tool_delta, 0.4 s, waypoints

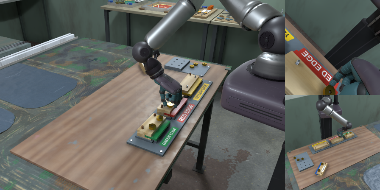R 117 542 877, 0 100 0, 96 0 -29, 13, tips 15 27 124, 15 68 125, 6 43 74, -10 40 66, -22 39 60. Base. Camera 602, 1 50 87, 100 -1 0

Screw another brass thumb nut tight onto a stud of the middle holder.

R500499500500500500487t501512497i501488497m500500498r500500498l501501498 B500500500
